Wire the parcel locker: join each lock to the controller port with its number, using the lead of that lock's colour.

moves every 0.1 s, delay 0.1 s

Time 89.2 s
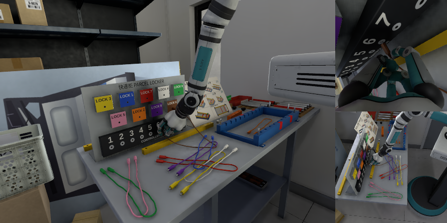C515 R487585445446576536536560428023t500516624i516495646m486480577r512485600l485495647e551445388

hold
Rt500512482
Ri492503499l508503499
hold
Ri492503499l508503499
Ri495502499l506502498
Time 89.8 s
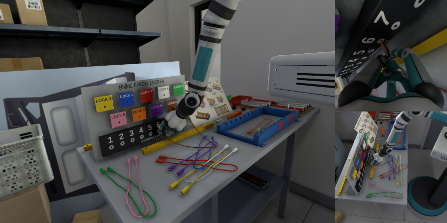C515 R488585445446576536536560428024t500516624i510497646m486480577r512485600l490497646e551445388

R501499499t500512479i495501499l508502497
Ri493501498l511502496
Rt500511482i490501496l513503494
Ri488501495l515503492
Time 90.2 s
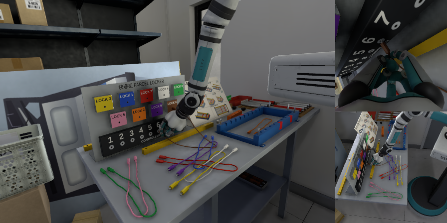C515 R487585445446576536536560428024t500516623i509498647m486480577r512485600l492498647e551445388

Ri486501492l514502491
Ri486501491l511501493
hold
hold
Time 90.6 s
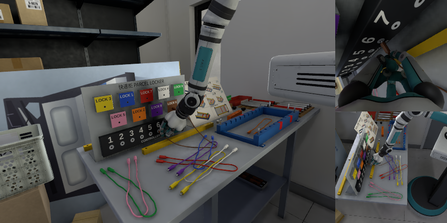C515 R488585445446576536536560428023t500516624i508498647m486480577r512485599l492498647e551445388

R500497502
R499495504
R498493506
R497492507
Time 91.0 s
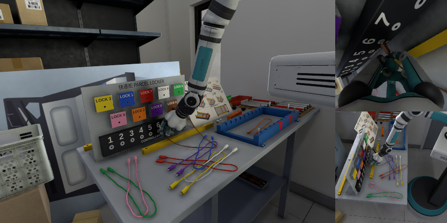C515 R487584445446576536536559428024t500516623i507500646m486480577r512485599l492500647e551445388

R496493508
R495495508
R495496508t500512480i501494502l502493500
R494495509t500513478i501488502l503487499
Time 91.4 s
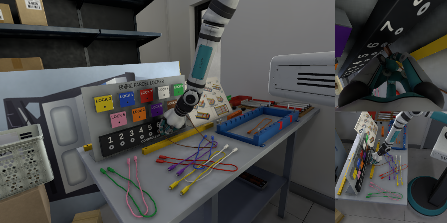C515 R486583447446577535537559428023t500515624i505504644m486480577r512485599l493505645e551445389

R493494511i503485503l502486499
R492493512t500512482i506484505l501486500
R492492514i507483506l499486502
R491492515i509483507l498485505
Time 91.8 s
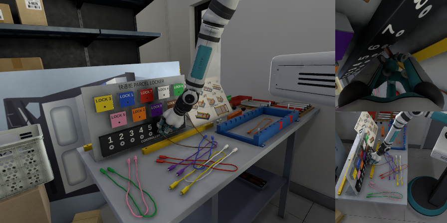C515 R486583448447577535537558428024t500516623i507506643m486480577r512485599l493506643e551445389

R491493514
hold
hold
R491497514503501503500
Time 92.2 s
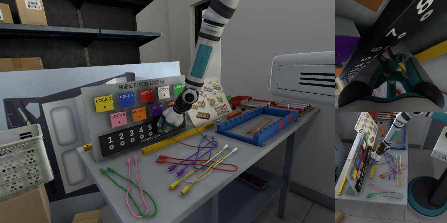C515 R485582449447577535537558428023t500516624i508508644m486480577r512485599l494508642e552445389

hold
R494498509
R497500504501500502500
R499501500
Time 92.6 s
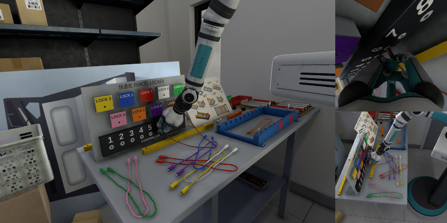C515 R485581449447577536537559428024t500516623i509508644m486480577r512485600l494508642e552445389

R501501499501500501500
R502502497
R502503496t500512480i496496500l500496502
R501502498t500511483i493498499
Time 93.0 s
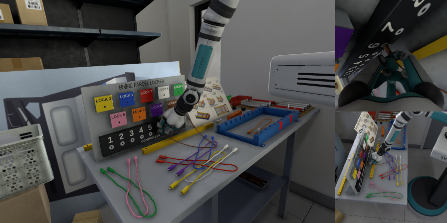C515 R487583447446577535537559428024t500516623i509497646m486480577r512485599l494497645e551444389

Ri491500498
R500501499i490502496l500502500
Rt500512482i489503494l501503499
Rt500508489i506497501l491499501
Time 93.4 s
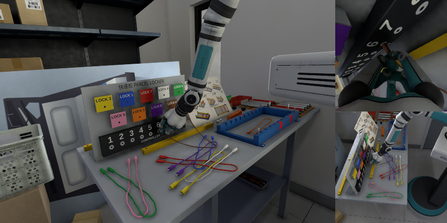C515 R487583447446576536536559428024t500516624i506497647m486480577r512485599l493497647e552444389

Rt500512479i508496501
Rt500512480l492497501
Rt500512482i508497501l494497500
Ri508497501l498498500
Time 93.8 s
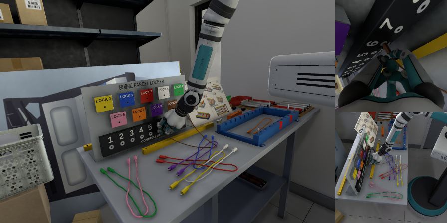C515 R487583446446576536536559428024t500516623i510495646m486480577r512485600l485495647e551445388

R501500500i509497501l500499499
Ri504500501l501500500
Rt500512481i500501501
Rt500512480i498502500
